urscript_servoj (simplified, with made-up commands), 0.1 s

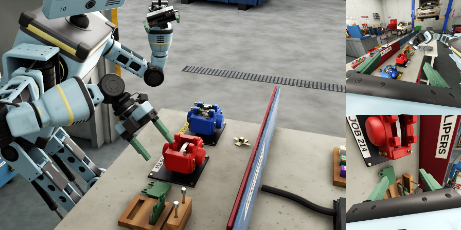R joints 115 89 -78 132 -123 74 -37, 484 -437 1003, 67 -20 -72, 73 -2 68, 80. L joints 75 15 5 132 -88 88 -18, 405 115 1206, 22 -97 -7, -94 -19 -30, 110. Torso joints 383. Base. Camera 654 -1344 1573, -13 88 -45, 99 14 0
right: servoj([2.0019, 1.5548, -1.3603, 2.3071, -2.1510, 1.2944, -0.6521])
right: rq_move(70)
left: servoj([1.3145, 0.2670, 0.0953, 2.3003, -1.5311, 1.5292, -0.3072])
left: rq_move(0)
set_torso([0.383])
set_base([0.000, 0.000, 0.0000])

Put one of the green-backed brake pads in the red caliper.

right: servoj([1.9504, 1.6050, -1.3745, 2.3372, -2.2112, 1.2499, -1.0623])
